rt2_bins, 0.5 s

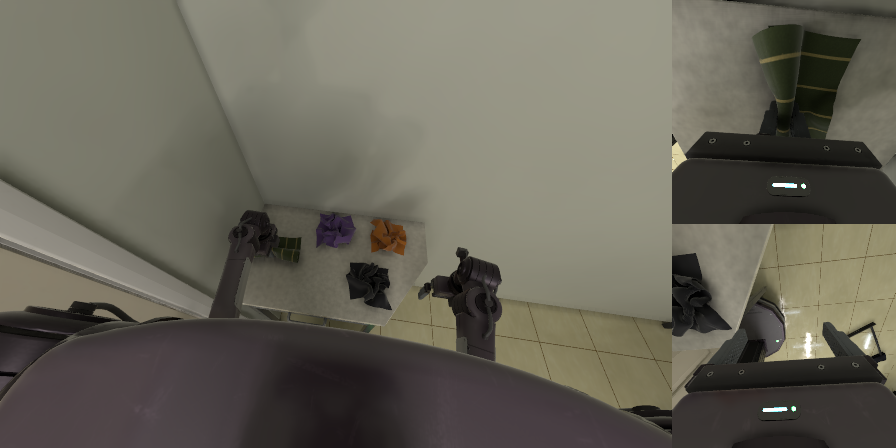R 345 -277 905, 0 0 -100, 0 -100 0, 110. L 454 309 820, 0 0 -100, 100 0 0, 16. Base. Head 9 57. Camera 123 11 1598, 53 8 -84, 15 -99 0

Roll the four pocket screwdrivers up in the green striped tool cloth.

0 128 128 128 128 128 128 0 131 125 139 121 127 128 236 128 128 128 128 128
